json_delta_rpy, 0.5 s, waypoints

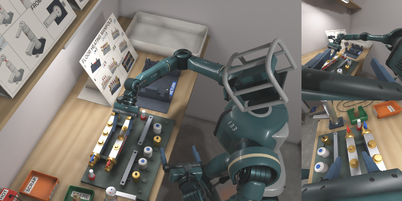R 557 -63 921, 20 72 -66, 97 -25 1, 56. L 322 160 1113, 23 -97 -7, -97 -22 -12, 110. Base. Camera 431 953 2241, 0 -68 -74, -100 -5 4

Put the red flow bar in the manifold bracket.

{"right": {"position": {"x": -0.5, "y": 1.0, "z": -57.7}, "rotation": {"roll": 0.3, "pitch": 0.4, "yaw": 0.0}}, "left": {"position": {"x": 0.1, "y": 0.0, "z": -0.1}}, "base": {"forward": -0.2, "left": 0.3, "turn_left": 0.0}}
